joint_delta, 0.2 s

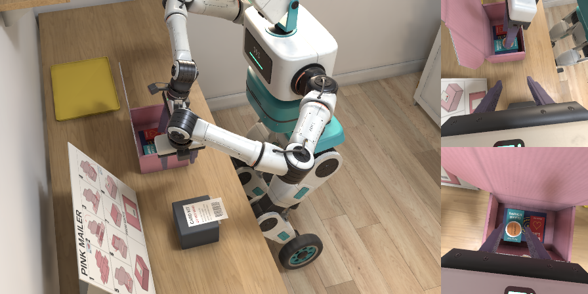R joints 114 0 -108 86 -83 74 90, 492 52 78, 31 -3 -95, -11 -99 0, 59. L joints 91 51 -70 84 -72 99 -57, 499 238 148, -3 -38 -93, -100 8 0, 70. Torso joints 267. Base. Camera 747 1175 1199, -26 -65 -72, -93 37 1

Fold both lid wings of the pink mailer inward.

R542546533519541536448504 L524474501476500522528500 B500500500
